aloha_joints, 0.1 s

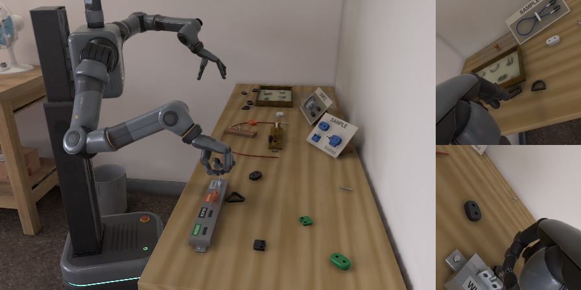R joints -18 33 34 117 34 -68 -7, 410 -606 55, 9 -23 -97, 97 -20 14, 0, tips 17 38 107, 24 53 109, 6 44 69, -13 41 62. L joints 60 86 -54 120 -113 65 -125, 520 198 149, 0 0 -100, -100 0 0, 96, tips 17 13 122, 29 -106 123, 6 -107 125, -18 -107 121. Torso joints 593. Base. Camera 230 -1585 592, 16 90 -40, 98 -18 -2
[1.043, 1.504, -0.942, 2.091, -1.978, 1.139, -2.183, 1.00, 0.017, 0.013, 0.122, 0.029, -0.106, 0.123, 0.006, -0.107, 0.125, -0.018, -0.107, 0.121, -0.312, 0.575, 0.589, 2.036, 0.594, -1.184, -0.129, 0.00, 0.017, 0.038, 0.107, 0.024, 0.053, 0.109, 0.006, 0.044, 0.069, -0.013, 0.041, 0.062, 0.593, 0.000, 0.000, 0.000]

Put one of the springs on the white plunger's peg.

[1.043, 1.504, -0.942, 2.091, -1.978, 1.139, -2.183, 1.00, 0.017, 0.013, 0.122, 0.029, -0.106, 0.123, 0.006, -0.107, 0.125, -0.018, -0.107, 0.121, -0.312, 0.570, 0.581, 2.030, 0.587, -1.175, -0.130, 0.00, 0.018, 0.040, 0.106, 0.025, 0.051, 0.108, 0.006, 0.044, 0.069, -0.013, 0.041, 0.062, 0.593, 0.000, 0.000, 0.000]
